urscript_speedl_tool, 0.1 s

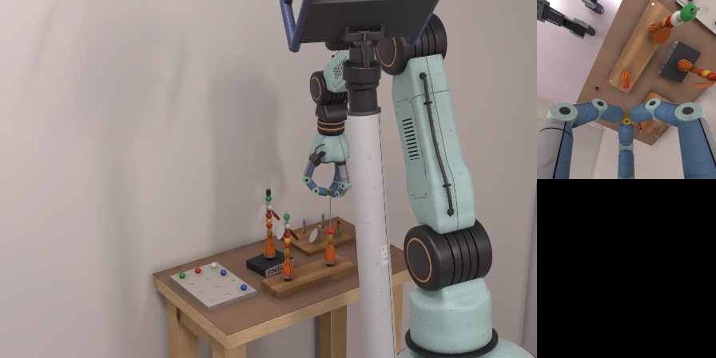R 121 742 1798, 0 100 1, -56 -1 83, 9, tips 0 -13 132, 11 6 132, -11 6 132. Base. Camera 937, -1 36 93, 100 2 0

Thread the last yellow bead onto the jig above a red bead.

speedl(in_tool([0.000, -0.001, 0.026, 0.00, 0.00, 0.00]), a=5)
rq_move(255)
set_thumb([0.000, 0.000, 0.000])
set_index([0.000, 0.000, 0.000])
set_middle([0.000, 0.000, 0.000])
set_base([0.000, 0.000, 0.00])
